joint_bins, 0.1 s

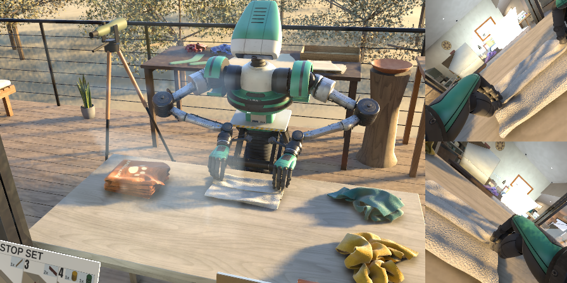R joints 81 42 -105 127 0 -81 100, 481 -57 838, 41 2 -91, 91 4 42, 0, tips 13 37 124, 21 53 126, 3 52 125, -13 47 122, -27 49 109. L joints 41 72 -64 132 -2 -48 77, 480 176 837, 40 -9 -91, -89 18 -41, 0, tips 14 -39 124, 22 -51 126, 3 -48 126, -12 -47 122, -27 -49 109. Torso joints 220. Base. Camera 1860 401 1733, -84 -30 -45, -32 95 -4

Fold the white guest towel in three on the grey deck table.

128 128 128 128 128 128 128 0 128 128 128 128 128 128 128 128 128 128 128 128 128 128 128 128 128 128 127 128 128 128 0 128 128 128 128 128 128 128 128 128 128 128 128 128 128 128 128 128 128 128
